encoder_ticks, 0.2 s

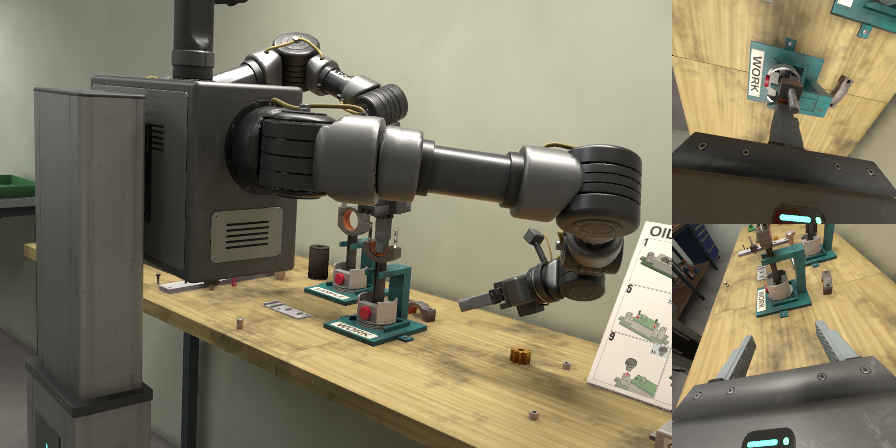R joints 88 50 -117 89 -15 48 -125, 536 -204 981, -9 89 -45, 99 10 0, 84. L joints 113 3 -114 96 -65 20 98, 504 35 1034, 2 0 -100, 100 10 2, 0. Torso joints 773. Base. Camera -503 -1024 1343, 63 76 -18, 77 -63 6
3052,2612,718,3055,1880,2595,626,84,3332,2078,753,3138,1304,2273,3168,0,773,0,0,2048

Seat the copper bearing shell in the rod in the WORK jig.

3053,2608,719,3048,1879,2600,629,84,3314,2074,742,3130,1310,2265,3161,0,772,0,0,2048
